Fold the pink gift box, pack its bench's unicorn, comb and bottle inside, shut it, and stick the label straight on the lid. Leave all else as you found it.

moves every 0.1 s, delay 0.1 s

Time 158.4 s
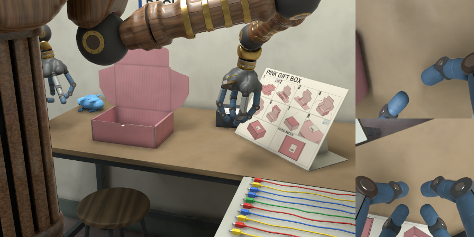C519 R550615591485598510488488598031t500474679i525500679m500525678r474500678e567509486 L374622671517598494411512456034t500527664i644500659m500473664r356500659e270523636

Lt500564514i470500517m500433514r530500517
Lt500557504i473500514m500440504r526500514
Lt500537496r516500507
Lt500519496m500479496
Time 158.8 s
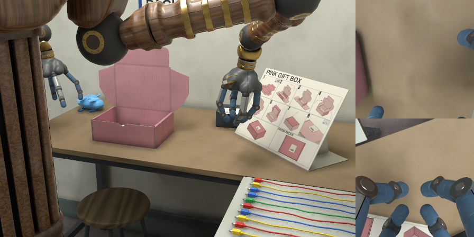C519 R550615591485598510488488598031t500474679i525500679m500525678r474500678e567509486 L374622671517598494411512456174t500597682i614500677m500404682r386500677e270523636

hold
hold
hold
L506501524501508502500t500490500i494500500m500506500r506500500
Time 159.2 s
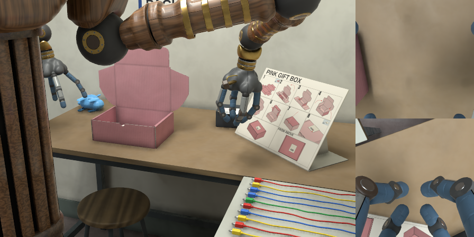C519 R550615591485598510488488598031t500474679i525500679m500525678r474500678e567509486 L374622671517598494411513456195t500610679i610500679m500390679r390500679e270523636

L512502550503516503500t500486500i489500500m500512500r511500500e528501539
L516502562503520503500t500488500i489500500m500511500r512500500e533502543
L515502561503520503500t500493500i489500500m500511500r511500500e533504539
L514502560504519503500t500495500i489500500m500511500r511500500e535504537
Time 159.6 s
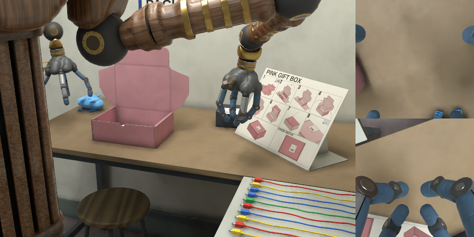C519 R550615591485598510488488598031t500474679i525500679m500525678r474500678e567510486 L379623692512599494403510478174t500596679i598500679m500402679r402500679e279524649

L513501559504519503500t500496500i490500500m500510500r509500500e535505534
L514501559504519503500t500495500i496500500m500504500r504500500e539506534
L515501560504519503500t500499500e540508532
L515502560505519503500i494500500m500506500r506500500e540509529
